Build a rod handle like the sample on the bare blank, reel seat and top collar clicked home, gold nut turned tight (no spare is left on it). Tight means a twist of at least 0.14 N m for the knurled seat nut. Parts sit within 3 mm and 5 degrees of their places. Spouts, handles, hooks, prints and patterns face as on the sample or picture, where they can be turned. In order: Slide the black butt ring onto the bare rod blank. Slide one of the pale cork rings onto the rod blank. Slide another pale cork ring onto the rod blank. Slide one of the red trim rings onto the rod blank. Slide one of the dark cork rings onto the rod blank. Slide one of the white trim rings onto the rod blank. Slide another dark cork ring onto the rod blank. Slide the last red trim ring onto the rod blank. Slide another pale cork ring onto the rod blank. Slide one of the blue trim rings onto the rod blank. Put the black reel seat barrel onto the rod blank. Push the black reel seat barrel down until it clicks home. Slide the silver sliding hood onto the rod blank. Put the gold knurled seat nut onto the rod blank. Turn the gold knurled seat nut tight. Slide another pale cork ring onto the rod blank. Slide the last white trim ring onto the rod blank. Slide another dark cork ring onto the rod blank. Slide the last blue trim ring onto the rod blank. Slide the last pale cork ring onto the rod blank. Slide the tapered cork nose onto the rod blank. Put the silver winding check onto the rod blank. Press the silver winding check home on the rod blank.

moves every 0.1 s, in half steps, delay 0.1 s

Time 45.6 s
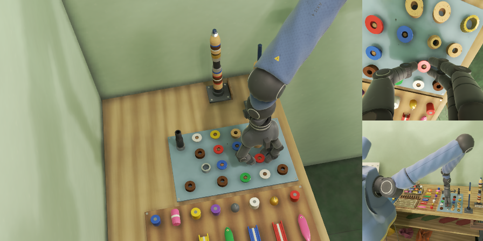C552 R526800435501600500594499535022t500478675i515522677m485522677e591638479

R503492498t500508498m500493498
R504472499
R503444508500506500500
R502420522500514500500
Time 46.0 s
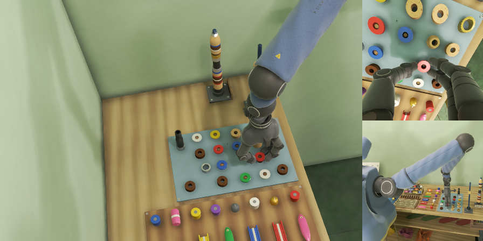C552 R526794436501600500594499533022t500477675i515522677m485521677e595635479

R506410536500522500500
R506406546500528500500
R505406552502532499500
R506406553502532499500
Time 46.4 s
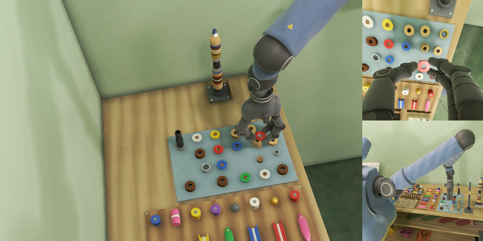C552 R527777444500600500599500517022t500477675i515522677m485521677e607630481

R504406553502532499500
R506406553502532499500t500510497i500492498m500493498
R506406553502532499500
R505404552502530499500
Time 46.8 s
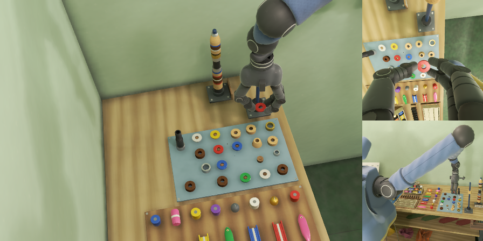C552 R528755457500600499600500490021t500478675i515522677m485522677e625622480

R505404552502530499500e538466480
R505406552502532499500e534466478
R506408553500532500500
R507408558500532500500
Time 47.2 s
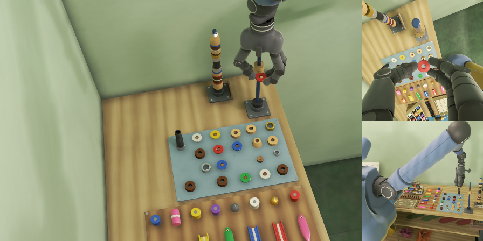C552 R529735469500600499594500467021t500478675i515522677m485522677e635614476

R507424563502532499500
R507450571502532499500
R507476563502526499500
R507492548503518500500
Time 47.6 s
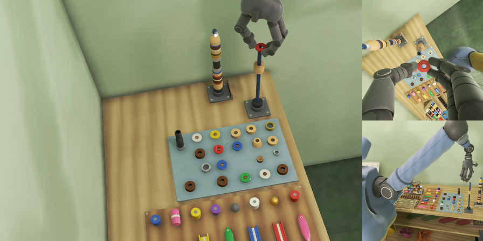C552 R530724483500600499585500447021t500478675i515522677m485522677e638612474

R505500526503510500500
hold
hold
hold
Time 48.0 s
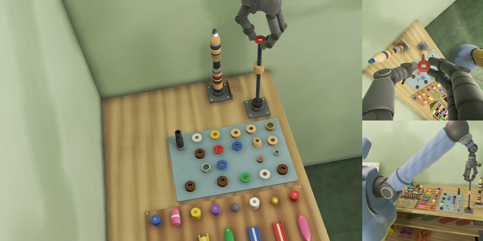C552 R530724487500600500582500443021t500478675i515522677m485522677e639612475

hold
R502510499
R502522499
R502524499
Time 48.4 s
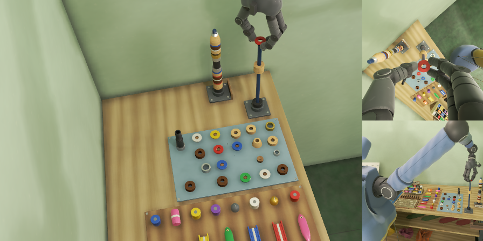C552 R530726487500600500582500443021t500478675i515522677m485522677e638613475

R502518499
R503518498
R503524498
R503538498
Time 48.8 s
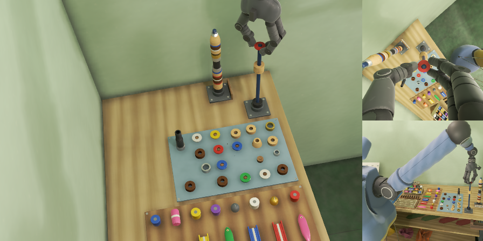C552 R530731487500600500582500443021t500478675i515522677m485522677e638616477

R502552499
R502560499
R503560498
R503544498
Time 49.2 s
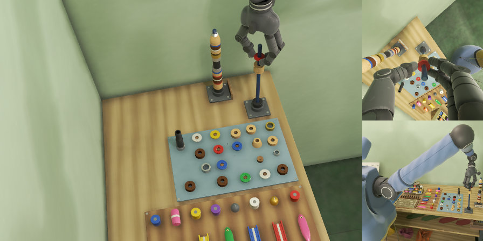C552 R530745488500600500582500443021t500478675i515522677m485522677e635623482

R502528496t500507498i500493498m500495499
R502512496t500502499i500498499m500498499
Rt500499500i500501500m500501500
Rt500498500i500502500m500502500
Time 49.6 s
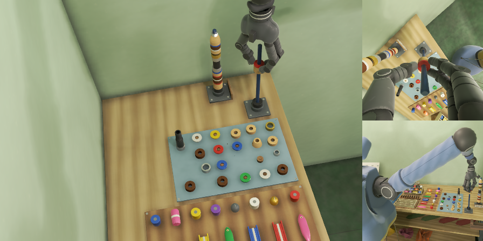C552 R530749487500600500582500443022t500477675i515522677m485522677e635625484

Rt500497500i500504500m500504500
Rt500496500i500504500m500504500
hold
Rt500497500i500503500m500503500
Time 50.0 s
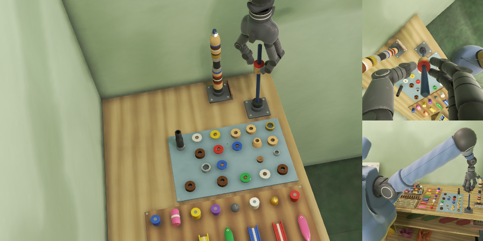C552 R530749487500600500582500443032t500472676i515527677m485527677e635625484

Rt500497501m500503501
Ri500502501
Rt500498501
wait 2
R500476497
R496458488
R484468457
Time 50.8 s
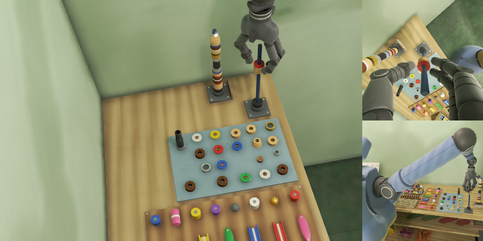C552 R530748487500600500582500443037t500470677i515529678m485529678e635625483

R472496423
R482526410
R501548408499500498500
R522560411e482528516
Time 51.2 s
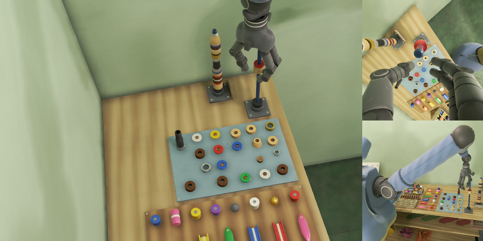C552 R526748471500600501582500443037t500470677i515529678m485529678e628624482

R532562414
R532562414
R532564414
R532566414497500500500
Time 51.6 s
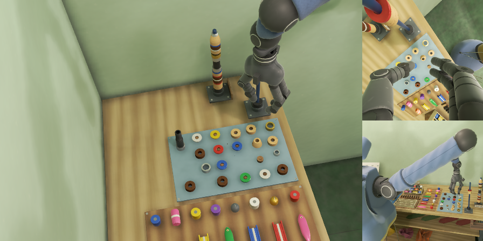C552 R531763453501600501582500443037t500470677i515529678m485529678e624630485

R531564417
R531564417
R531564417
R527564428
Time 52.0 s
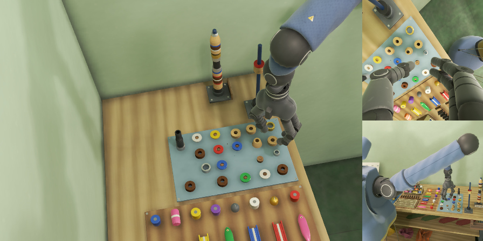C552 R537776438501600500582499443037t500470677i515529678m485529678e617635487

R524564443
R514552466497500500500
R508536484
R503518495
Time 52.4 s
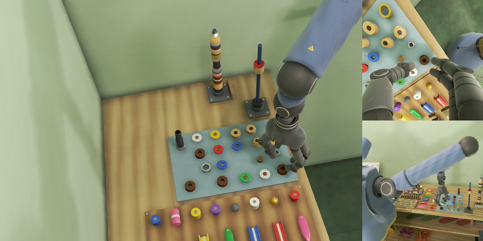C552 R542789425501600500582499443037t500470677i515529678m485529678e605640486

hold
hold
hold
hold
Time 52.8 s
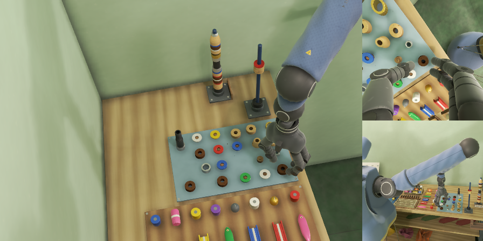C552 R542792425501600499582498443037t500470677i515529678m485529678e604642487

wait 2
R502508499
R502520499
R502528499
R502528499e483514501
